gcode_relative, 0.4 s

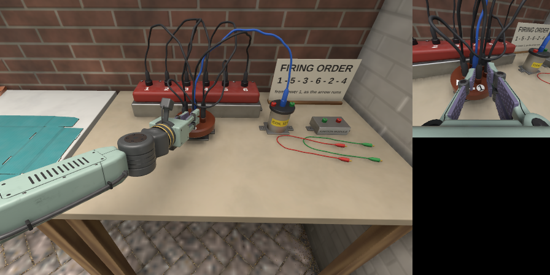R 743 83 964, 92 -30 -25, -30 -95 7, 23. Base. Camera 240 5 1308, 76 4 -64, 6 -100 0

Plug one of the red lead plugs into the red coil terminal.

G91 G1 X5.7 Y-81.5 Z5.0 A-15.1 B16.0 C12.4 S19.4
